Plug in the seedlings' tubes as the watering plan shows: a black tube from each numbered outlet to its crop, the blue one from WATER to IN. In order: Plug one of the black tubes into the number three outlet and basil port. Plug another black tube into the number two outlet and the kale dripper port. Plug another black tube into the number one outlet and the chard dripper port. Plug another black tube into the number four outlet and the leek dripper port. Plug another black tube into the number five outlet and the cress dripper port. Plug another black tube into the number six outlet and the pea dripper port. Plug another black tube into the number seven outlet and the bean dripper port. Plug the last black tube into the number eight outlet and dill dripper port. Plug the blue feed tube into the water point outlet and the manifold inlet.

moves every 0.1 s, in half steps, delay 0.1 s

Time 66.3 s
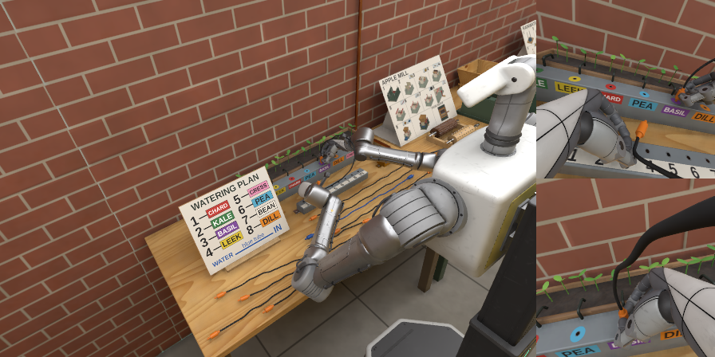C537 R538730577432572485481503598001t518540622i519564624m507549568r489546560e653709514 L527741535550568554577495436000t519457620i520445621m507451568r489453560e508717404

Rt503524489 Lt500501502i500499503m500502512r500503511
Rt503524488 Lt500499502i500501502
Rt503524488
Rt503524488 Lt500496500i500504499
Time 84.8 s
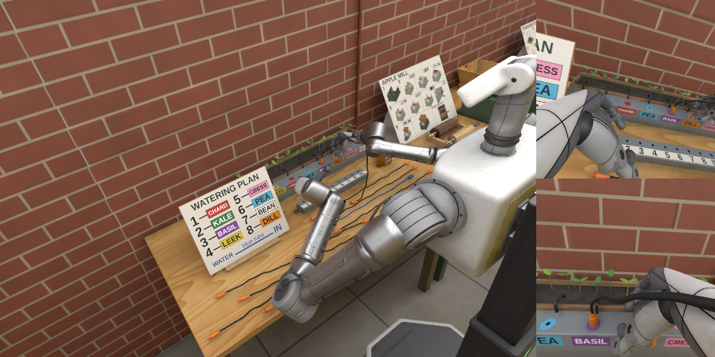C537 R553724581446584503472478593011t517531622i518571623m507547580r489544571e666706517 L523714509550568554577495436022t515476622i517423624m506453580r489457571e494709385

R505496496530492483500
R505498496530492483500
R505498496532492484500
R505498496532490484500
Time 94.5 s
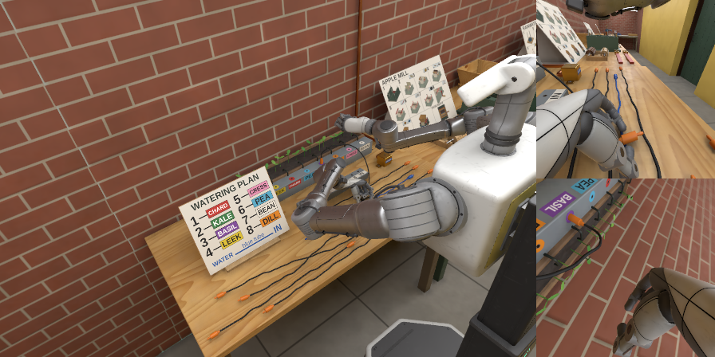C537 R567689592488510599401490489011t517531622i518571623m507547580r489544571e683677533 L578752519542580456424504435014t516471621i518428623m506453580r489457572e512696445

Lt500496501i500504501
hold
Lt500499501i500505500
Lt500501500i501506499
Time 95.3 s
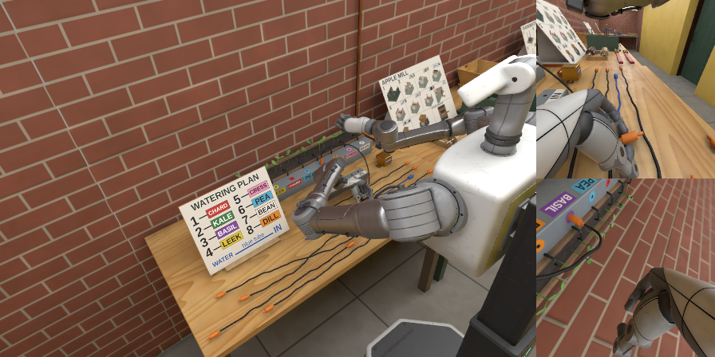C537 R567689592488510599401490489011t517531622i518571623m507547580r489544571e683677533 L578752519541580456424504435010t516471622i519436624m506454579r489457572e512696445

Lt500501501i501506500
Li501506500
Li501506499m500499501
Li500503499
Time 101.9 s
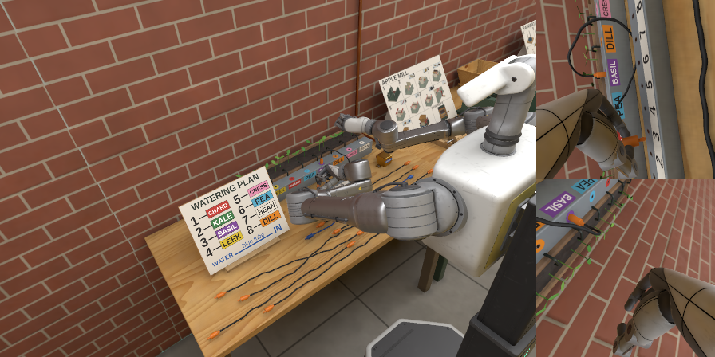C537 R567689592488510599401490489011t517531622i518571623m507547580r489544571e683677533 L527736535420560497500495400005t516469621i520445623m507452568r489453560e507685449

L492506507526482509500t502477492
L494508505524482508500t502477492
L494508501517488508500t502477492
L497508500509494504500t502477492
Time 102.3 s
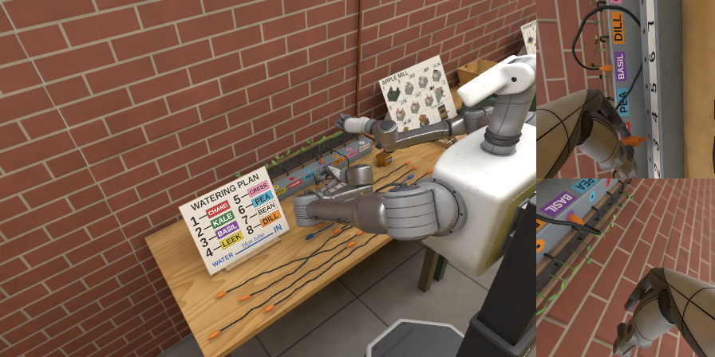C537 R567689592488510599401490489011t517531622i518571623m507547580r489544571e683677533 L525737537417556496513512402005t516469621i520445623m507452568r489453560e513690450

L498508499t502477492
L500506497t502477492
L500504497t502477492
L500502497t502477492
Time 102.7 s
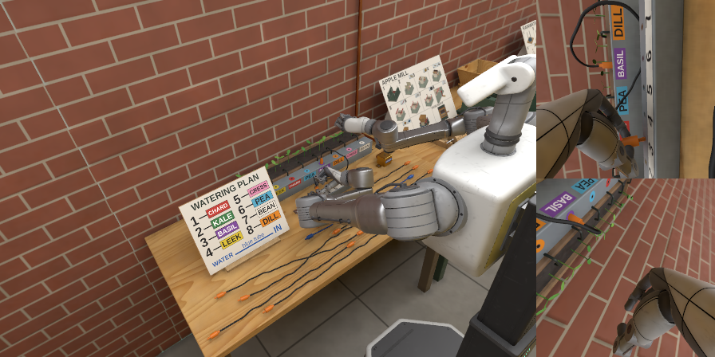C537 R567689592488510599401490489011t517531622i518571623m507547580r489544571e683677533 L525739537417555496514515402005t516469621i520445623m507452568r489453560e514691450

Lt502477492
Lt502477492
Lt502477492
Lt502477492
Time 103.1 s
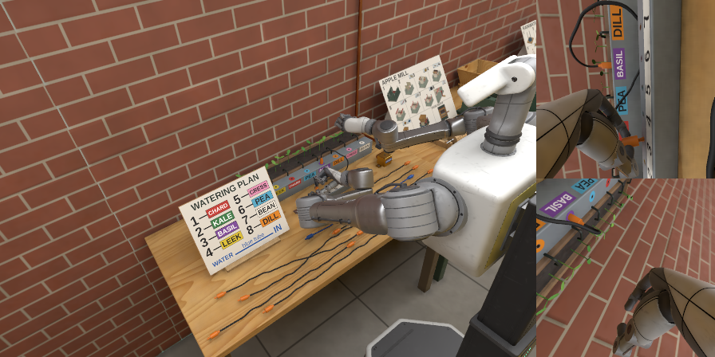C537 R567689592488510599401490489011t517531622i518571623m507547580r489544571e683677533 L525739537417555496514515402005t516469621i520445623m507452568r489453560e514691450

L501502498t502477492
L504506498t502477492
L504510498t502477493
L502514497t502477493
L501514498t502477493
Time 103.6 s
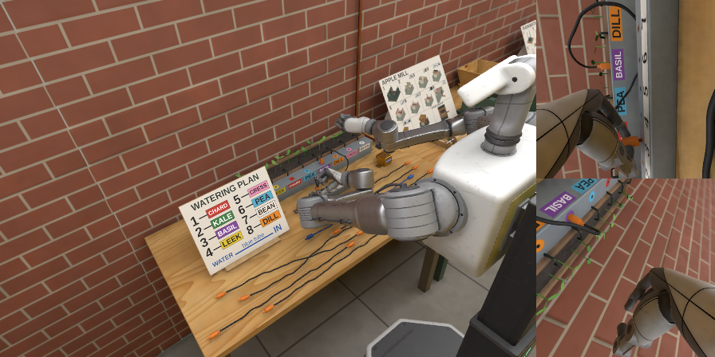C537 R567689592488510599401490489011t517531622i518571623m507547580r489544571e683677533 L525740537417555496514515402005t516469621i520445623m507452568r489453560e515692450

L500518497t502477492
L500522497t502477492
L498522499t502477492e508504503
L498520496t502477493
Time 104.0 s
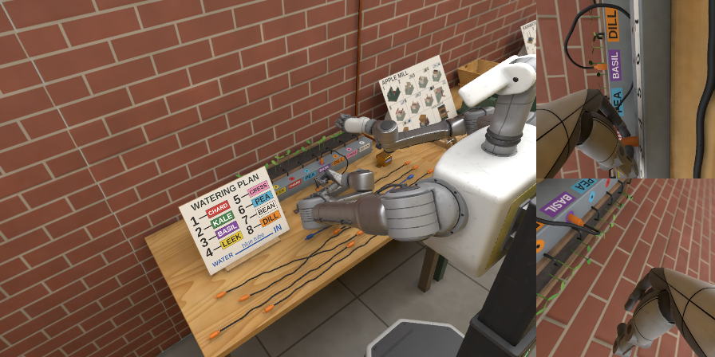C537 R567689592488510599401490489011t517531622i518571623m507547580r489544571e683677533 L526742537417555496514515402005t517469621i520445622m507452568r489453560e516693450

Lt502477493
Lt502477493
Lt502477493
Lt502477493
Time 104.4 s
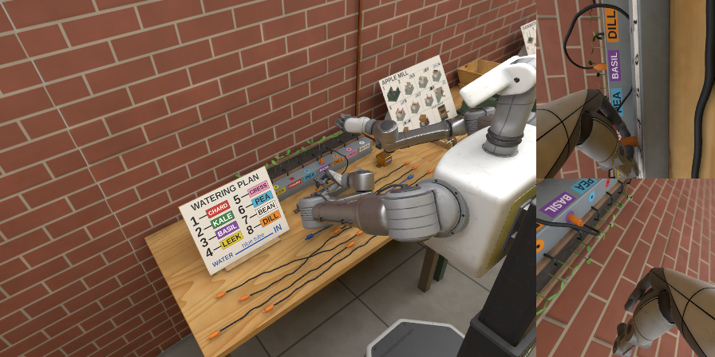C537 R567689592488510599401490489011t517531622i518571623m507547580r489544571e682677533 L526743537417555497514515402005t517469621i520445622m507452568r489453560e516692450

Lt502477493
Lt502477493
L500512497t502477493
L498502496t502477493
L497498498t502479494i504517489m500500501r500501500
L497498498t501487497i501505495m500502504r500502504
Lt500496500i498490500m500500506r500503509
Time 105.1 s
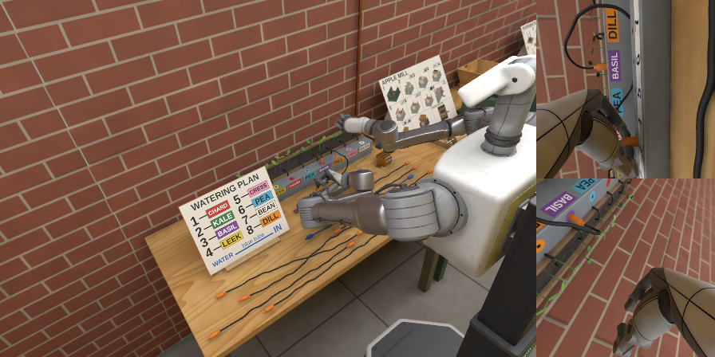C537 R567689592488510599401490489011t517531622i518571623m507547580r489544571e683677533 L526742537417555496514514402005t516470621i520445623m507452569r489454561e515692450

Lt500499501i498485501m500501507r500501508
L498498499i498484502r500501508
Li499491501m500500502
R501498498t500497500i500502500 L501496498i500498500m500500502r500501502
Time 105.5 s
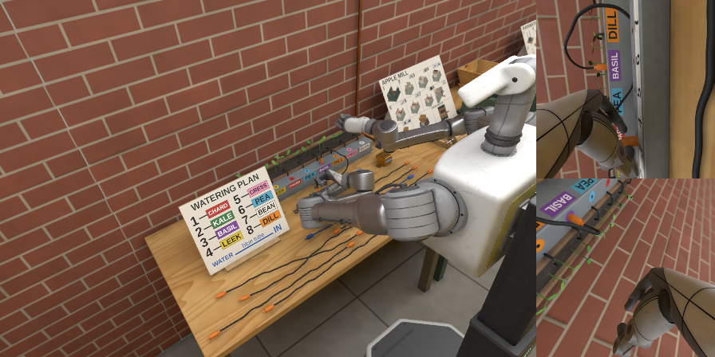C537 R567689592488510599401490489011t517531622i518571623m507547580r489544571e683677533 L526742537417555496514514402013t516470622i518429624m507453576r489456571e515692450

R506496499500502500500 L506494499m500500504
R510494503497506500500 L516488499m500500504
R515492504496508502500 L528478499i500501500
R521490506495510504500 L536468499t501498499
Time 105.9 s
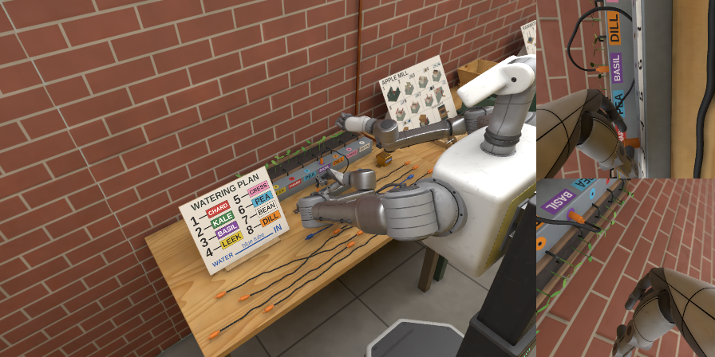C537 R569689593492511599401490493015t516529622i518572623m507547580r489544571e684676533 L529740537417555496514515402012t516469623i518429623m507453580r489457572e517692451

R527490510495514504500 L537458500
R532488514495516504500 L527444500501498498500t500500499e509478522
R535486516492518504500 L512428501t500501500e496468519
R538484516491520506500 L492412501500496497500e482460517
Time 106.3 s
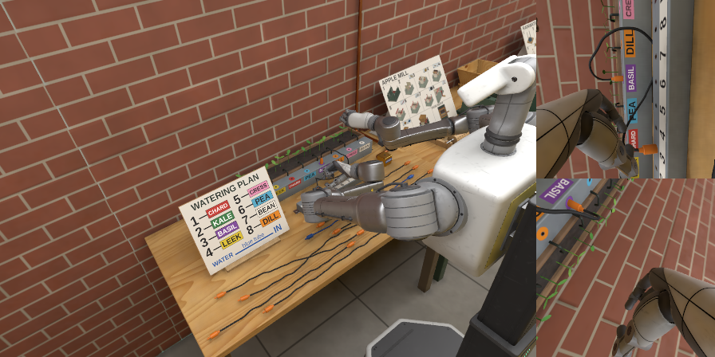C537 R575687597501515599401487503015t516529622i518573623m507547580r489544571e685675533 L535730538417556496514515402011t517468622i518429624m507453580r489457572e519690454

R541484516490522507500 L474402501498496496500
R542486517490522507500e505488504 L462392501498496496500
R541488516491522506500 L453388502498496496500
R542492514491522506500 L450386503498496496500
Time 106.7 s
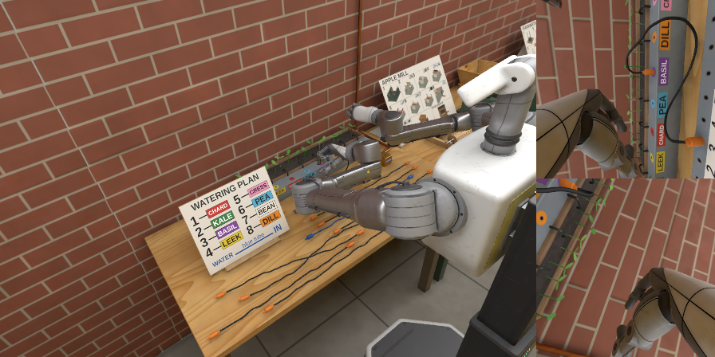C537 R585685601515523596403483519015t516529622i518573623m507547580r489544571e687673533 L529709539419558494517513402012t516469622i518429624m507453580r489457572e512681456

R540498507488522506500 L450386503498496496500e465436506
R539504502488522506500 L450384503500496497500
R537512498491522506500 L452386501500496497500
R535520494491522506500 L452386501499496494500
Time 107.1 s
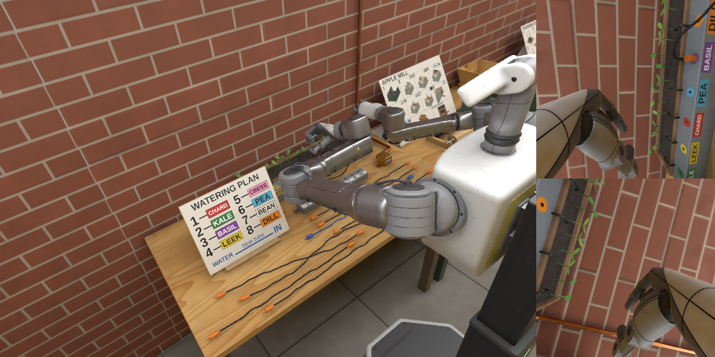C537 R595686603530533589409481537015t516529622i518573623m507547580r489544571e689673533 L517682540421561491520512403012t516469622i518429624m507453580r489457572e502665456

R534524488491522506500 L450386503499494494500e479432504
R532530484491522506500 L450388500498496496500
R532532484491522506500 L450390497498496496500
R532532484491522506500 L446400489
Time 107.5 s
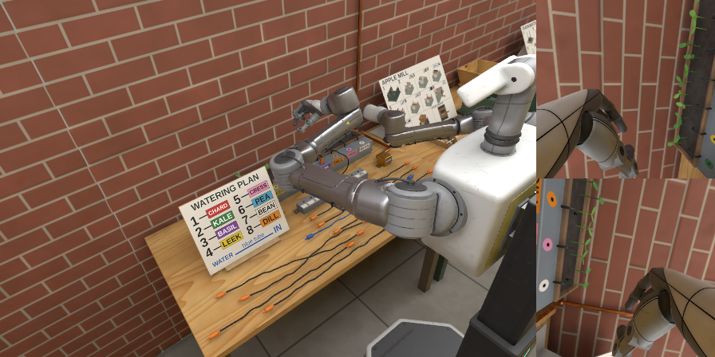C537 R603693600541541581417480553015t516529622i518573623m507547580r489544571e689678531 L507658540424564487524509403012t516469622i518429624m507453580r489457572e498651457

R532534481488522506500 L440416480500498497500
R532534481488522506500e492518494 L433440462500498497500
R532534481491524506500 L426466445e448482449
R530532483491522506500 L419486432501498498500
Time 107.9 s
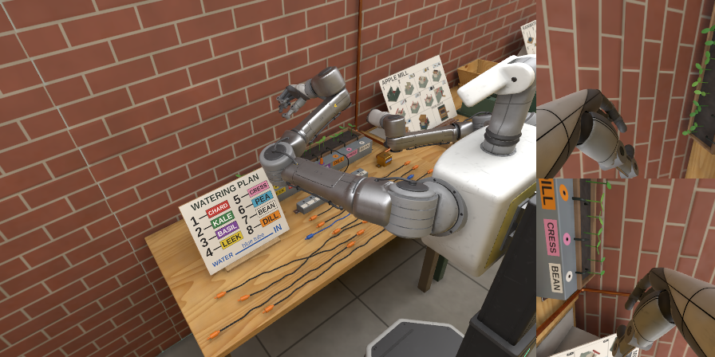C537 R611702596552550570428481567015t516529622i518573623m507547580r489544571e689682529 L493645534426566486525508404012t516469622i518429624m507453580r489457572e489644449

R530532483491522506500 L412500421
R533534482489522504500 L411508416498498499500
R535536484489522504500 L412512414
R534534485491522506500 L413512412
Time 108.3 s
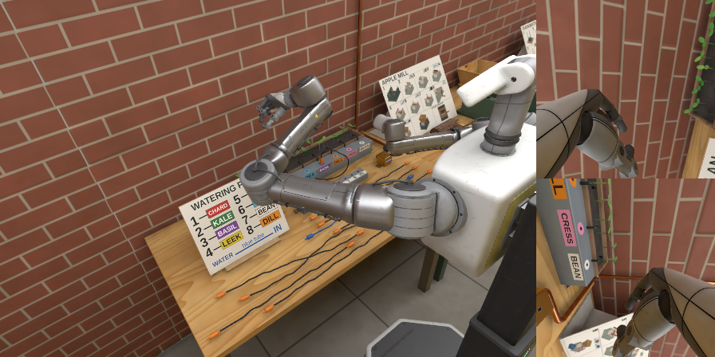C537 R618710593559557556441484579015t516529622i518573623m507547580r489544571e689687526 L474646517426566486526508404012t516469622i518429624m507453580r489457572e476647430

R532534484490522507500 L413512412e455510396
R533534482488522506500 L420514417498498499500e462506397
R535534484489522504500 L430522423e472506407
R534536485491522506500 L455534434
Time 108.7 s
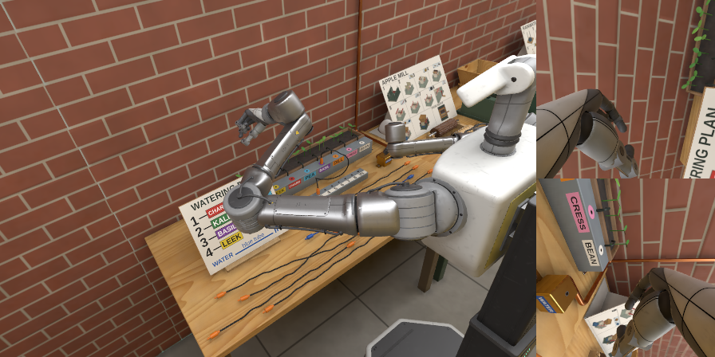C537 R626718589564564541455488588015t516529622i518573623m507547580r489544571e689692523 L457650499427567485526507404012t516469622i518429624m507453580r489457572e468649407

R534536485490522507500 L486550449501498498500
R535534486491522506500 L515566466
R535536486489520504500 L543578480
R532536487491518506500e500512490 L561588488
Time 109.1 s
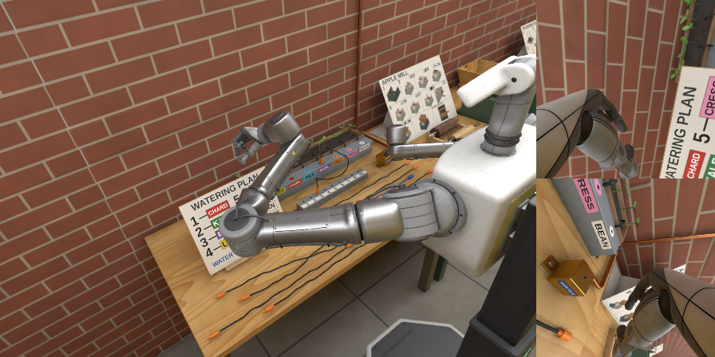C537 R632725586567569528468493595015t516529622i518573623m507547580r489544571e690695520 L457662491427567485527508404012t516469622i518429624m507453580r489457572e467654398

R530534487491518506500 L572594491498498499500
R526530489492516504500 L573596492
R520528490493514502500 L575596494e523564522
R516524492496510502500 L568590493e524558521
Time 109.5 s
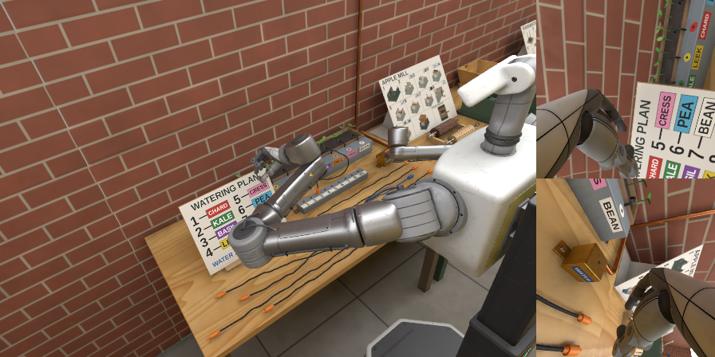C537 R638734583567573513482499598015t516529622i518573623m507547580r489544571e691699517 L474685490428567485527508404012t516469622i518429624m507453580r489457572e471670401

R512520494498506503500 L560578493e524550521
R508514496499504502500 L548560496
R505508496 L534542495
R502504497 L520524497
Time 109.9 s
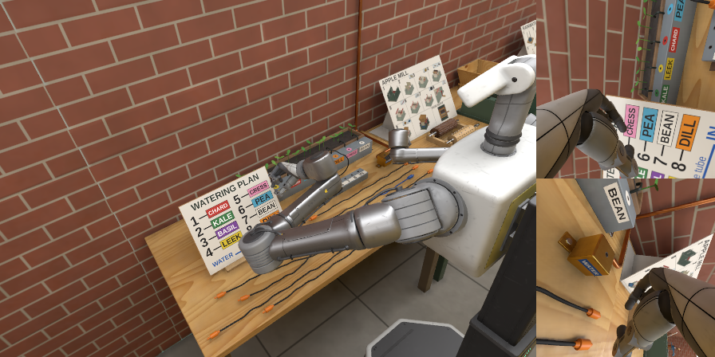C537 R640737582566574510485500599015t516529622i518573623m507547580r489544571e691700516 L484699489428567484528507404012t516469622i518429624m507453580r489457572e475679403

R500502497 L508510499
hold
hold
hold
R501504498
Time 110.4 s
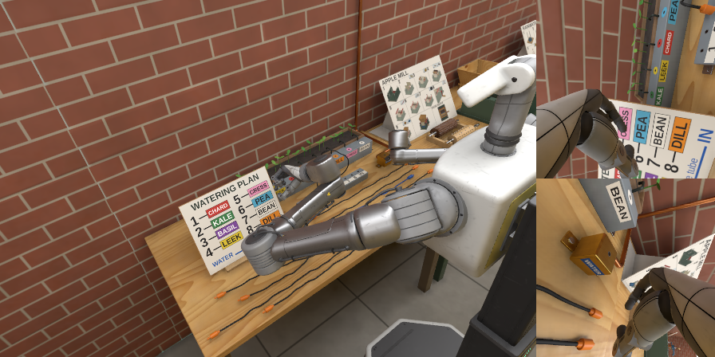C537 R640738582566574510485500599015t516529622i518573623m507547580r489544571e691701515 L485700489428567484528507404012t516469622i518429624m507453580r489457572e476680404

R501514498502500501500
R502528497503500502500
R502538497505500504500
R501542498 L501498496
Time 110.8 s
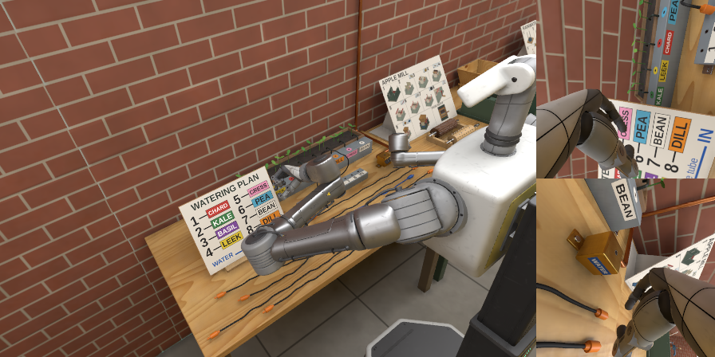C537 R640744582565575511485498599015t516529622i518573623m507547580r489544571e691703513 L485700489428567484528507404012t516469622i518429624m507453580r489457572e476680404

R501540498503500502500
R500532497
R500524497e496504499
R501516498
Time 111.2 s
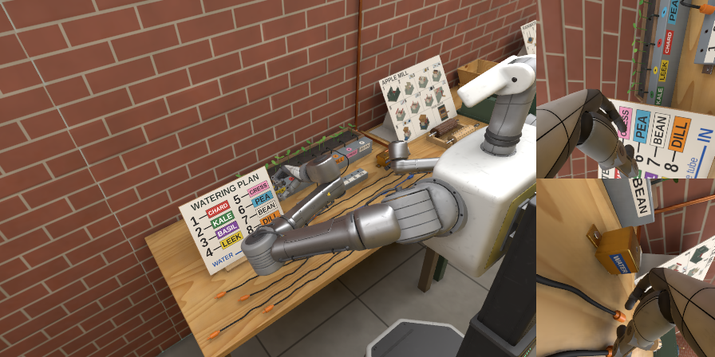C537 R640751582565575512485497599015t516529622i518573623m507547580r489544571e690705512 L485700489428567484528507404012t516469622i518429624m507453580r489457572e476680404

R501510498
R501506498
R501502498
hold
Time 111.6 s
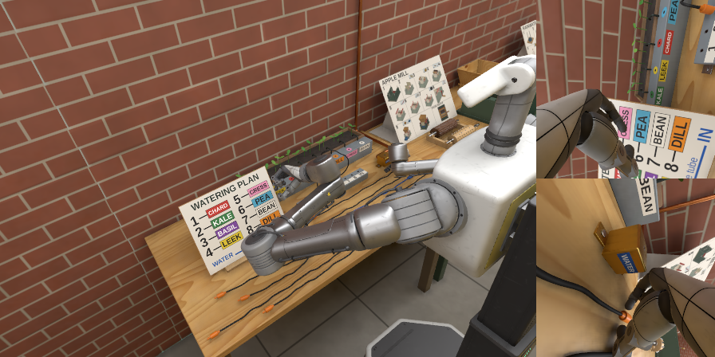C537 R640753582565575512485496599015t516528622i518573623m507547580r489544571e690705511 L485700489428567484528507404012t516469622i518429624m507453580r489457572e476680404

Rt500501500i500499500
Rt501504500i500496500
hold
Ri500496500
R501502498t501504500i501496500
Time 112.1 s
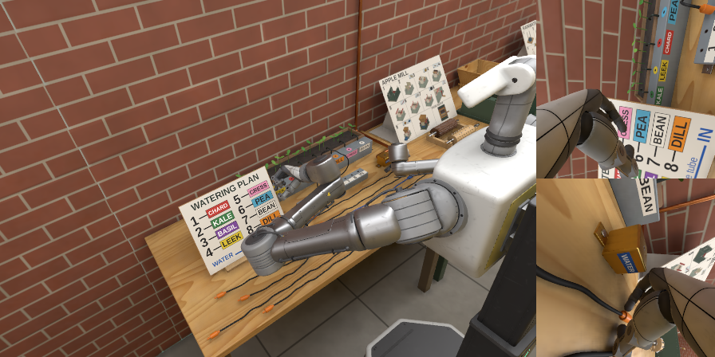C537 R640753582564575512485497599012t516530622i518569623m507547580r489544571e690705511 L485700489428568484528507404012t516469622i518429624m507453580r489457572e476680404

Rt501504500i501496500
Rt501504500i501495500
Rt500504500
Rt501504500i501495500
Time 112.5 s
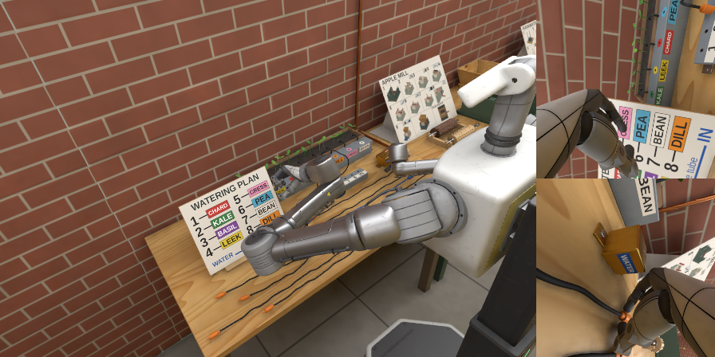C537 R640753582564575513485496599007t517534622i518567624m507547580r489544571e690705512 L485700489428567484528507404012t516469622i518429624m507453580r489457572e476680404

Rt501504501i501495500
Rt499500500i500498499
Rt500507497i501490495m500500498r500500498
Rt501515493i503482490m500500496r500500497
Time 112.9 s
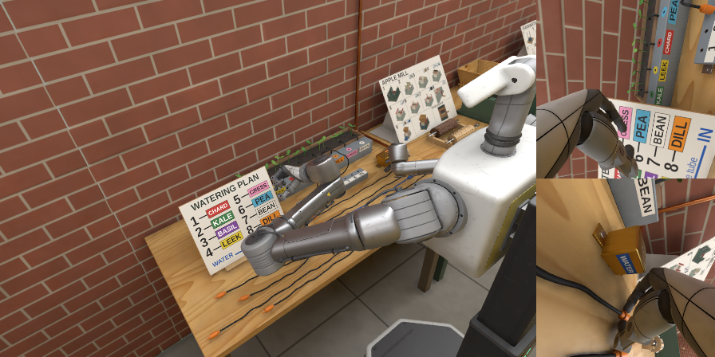C537 R640753582564575513485496599004t517536622i518566624m507547580r489544571e690705512 L485700489428568484528507404012t516469622i518429624m507453580r489457572e476680404

Rt502521491i505478488r500500497
Rt501519493i504480489m500500497r500500497
Rt501519493m500500497r500500497
Rt501519493m500500497r500500497
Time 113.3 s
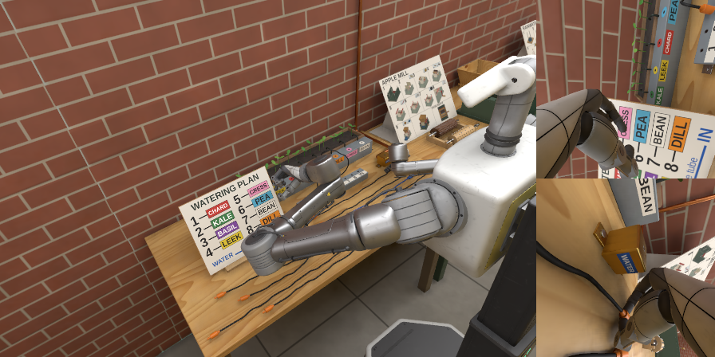C537 R640753582564575513485496599001t518539621i519564623m507547575r489544567e690705511 L485700489428567484528507404012t516469622i518429624m507453580r489457572e476680404

Rt501519493i504479488m500500497r500501497
Rt501519493m500500497r500501497
Rt501519493m500500497r500501497
Rt501519492m500500497r500501497 L503502500
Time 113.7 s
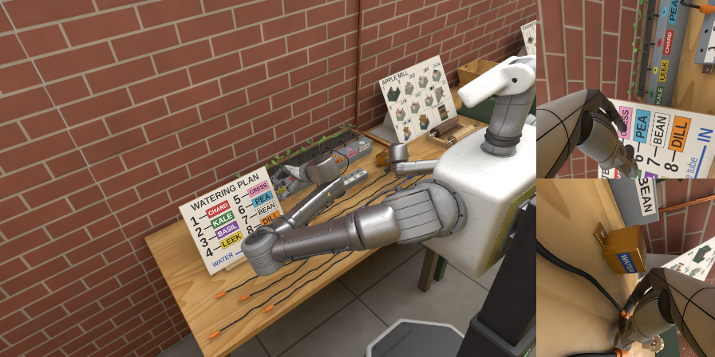C537 R640753582564575513485496599001t518539621i519564623m507547571r489545563e690705511 L485700489428568484528507404012t516469622i518429624m507453580r489457572e476680404

R501498496t501519492m500501497 L506508502498498499500
R501494496t501519493r500501498 L511518506
R502488497t501519493r500501499 L517528508
R505482496t500514495i503483491m500501499 L523538510501500498500
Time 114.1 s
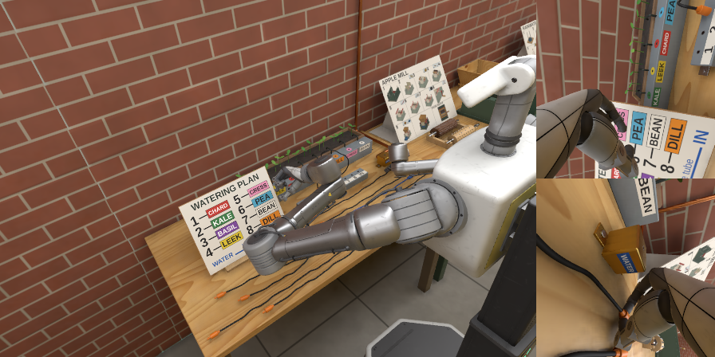C537 R640752582564576512485496599001t518539621i519564623m507548568r489546560e691705511 L487704490429568483529506404012t516469622i518429624m507453580r489457572e478683406

R510480493t500508497i502489494m500501498r500501499 L530544513
R516476489t500506498i502490495m500501499 L540552517500498497500e527530528
R521474488500498500500t500506498 L548560519
R528474486500496500500t500507498m500500501 L558564523500498497500
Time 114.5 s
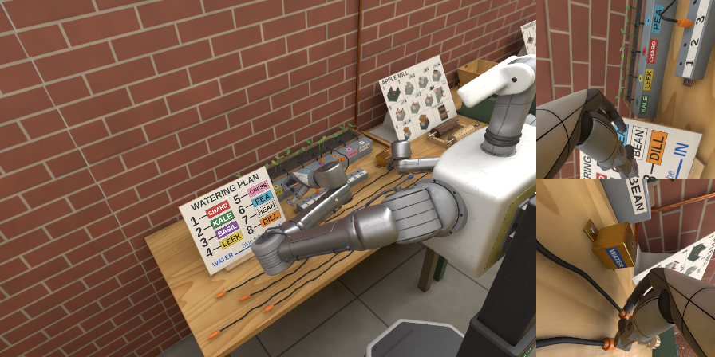C537 R643748581564576513485496599002t518538621i519564623m507549567r489547559e693704511 L494714493430569482530506405012t516469622i518429624m507453580r489457572e482688409

R535476484500496500500t500507498r500500501 L566564529500498497500
R542476481500496500500t500507498 L575560534498498496500
R550480477500494500500t500509497i502490495 L581550536499498494500e560534557
R555482476500492500500t500509497 L584540538499498494500e560526560
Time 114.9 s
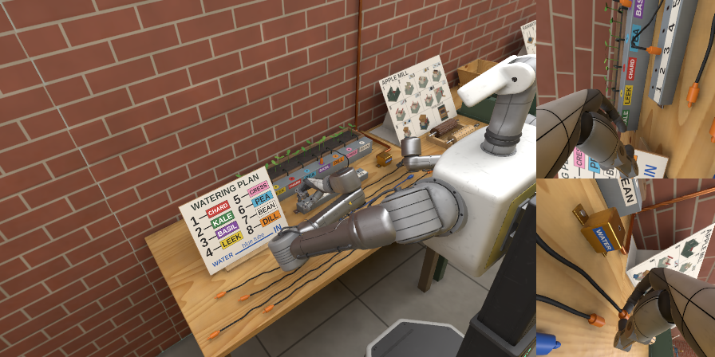C537 R651743577563576515481496598002t518538621i519564623m507549568r489547560e702701509 L509728500432570480532504405012t516469622i518429624m507453580r489457572e493698418

R556486475500492500500t500507498i502491496 L584530541499498494500
R555492476500492500500t500507498e561468478 L580524540499498494500
R552496477500492500500t500507498 L574518535501498496500
R546498479498494499500t500508498i501490496 L564514531501498496500
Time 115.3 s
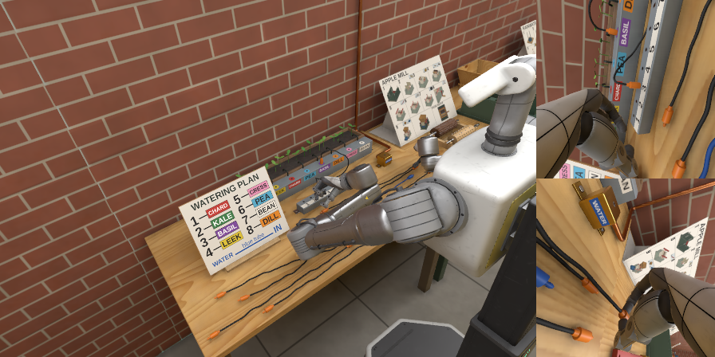C537 R664741572562576520474496596002t518538621i519564623m507549568r489547560e720693502 L528735510435572478534502406012t516469622i518429624m507453580r489457572e510704434

R539500482498494499500t500508497i501490495 L554508528499498494500
R533502482500494500500t500509497 L543506522
R528504486500494500500t500509497 L532504517500498497500e529496524
R521502488500496500500t500508498i502490495 L522504511
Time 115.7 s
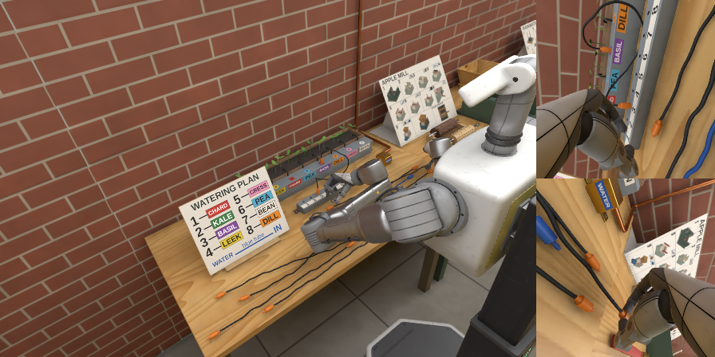C537 R672742569561576522469497595002t518538621i519564623m507549568r489547560e728688498 L538737515437574476536500407012t516469622i518429624m507453580r489457572e519705440

R514502491500498500500t500508498 L512504507501500498500
R509500494500498500500t500509498 L506506499
Rt500509497
Rt500509497
